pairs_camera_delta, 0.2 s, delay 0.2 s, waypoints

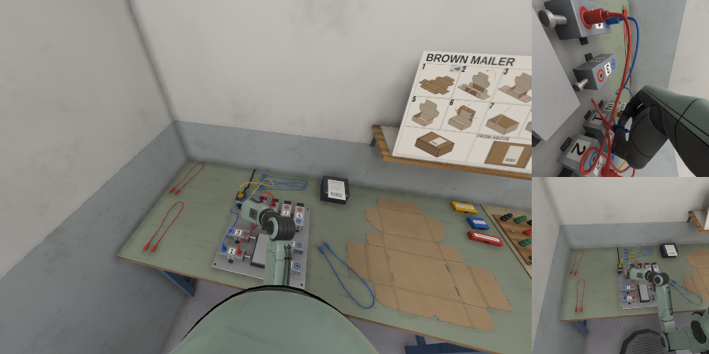R -34 135 811, 19 -7 98, -97 -17 17, 0, tips 22 41 129, 25 66 131, 8 54 78, -13 51 69. Base. Head 7 46. Camera 755, 0 -70 -72

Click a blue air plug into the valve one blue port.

position x=-1 y=+3 z=-2 rotation rx=+0.0 ry=-0.3 rz=+0.4 grip=+1 thumb thumb_x=+1 thumb_y=+9 thumb_z=-3 index index_x=+2 index_y=-10 index_z=-6 middle middle_x=+0 middle_y=+0 middle_z=-2 ring ring_x=+0 ring_y=+0 ring_z=+0 | base forward=+0 left=+0 turn_left=+0.0
